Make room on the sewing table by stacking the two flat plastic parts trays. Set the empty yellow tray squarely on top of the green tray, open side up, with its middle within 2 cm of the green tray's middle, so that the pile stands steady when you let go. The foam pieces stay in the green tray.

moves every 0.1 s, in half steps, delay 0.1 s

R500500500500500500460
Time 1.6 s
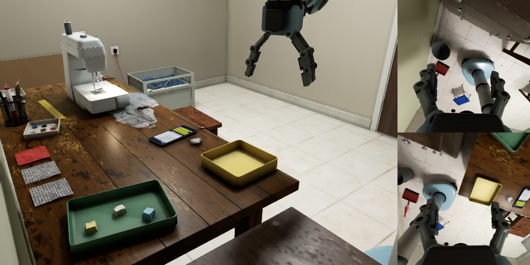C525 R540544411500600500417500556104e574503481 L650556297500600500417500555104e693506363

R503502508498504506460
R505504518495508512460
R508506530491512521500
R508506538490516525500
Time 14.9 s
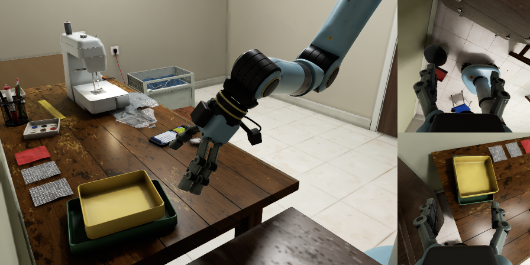C525 R489580384439579499473481594104e571548447 L650601297500600500417500555104e693551362

R502500502
hold
hold
hold
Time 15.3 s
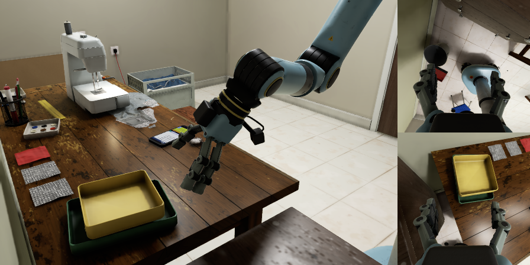C525 R490580385439579499474481595104e572548447 L650601297500600500417500555104e693551362

hold
hold
hold
hold
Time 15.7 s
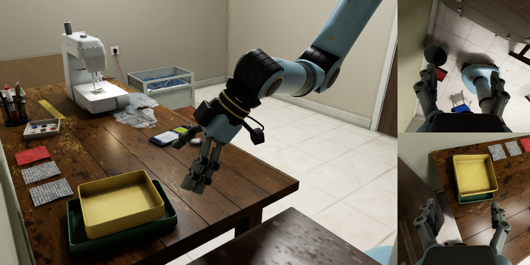C525 R490580385439579499474481595104e572548447 L650601297500600500417500555104e693551362

hold
hold
hold
hold
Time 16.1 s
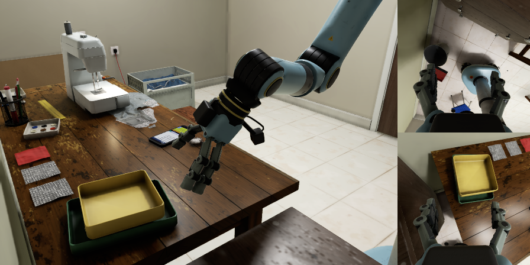C525 R490580385439579499474481595104e572548447 L650601297500600500417500555104e693551362

done
